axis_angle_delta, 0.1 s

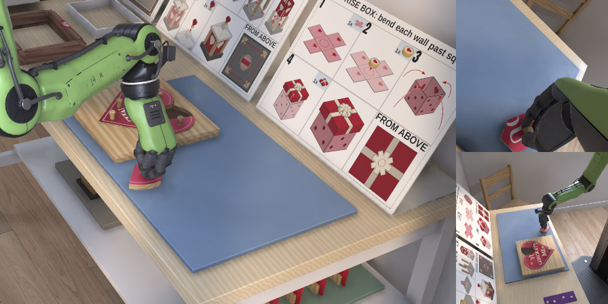R 339 -301 41, 3 32 -95, -24 -92 -31, 6, tips 15 36 124, 24 57 125, 6 57 125, -10 40 64. Base. Camera -519 -1012 795, 71 45 -54, 58 -81 9

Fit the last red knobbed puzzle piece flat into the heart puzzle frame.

position: -0.1 0.1 0.1; rotation: 0.00 -0.25 0.97 14.0; gripper: 0.0; thumb: 0.0 0.4 -0.1; index: -0.1 -0.3 -0.1; middle: 0.0 -0.1 -0.1; ring: 0.0 0.0 -0.2
base: 0.0 0.0 0.0
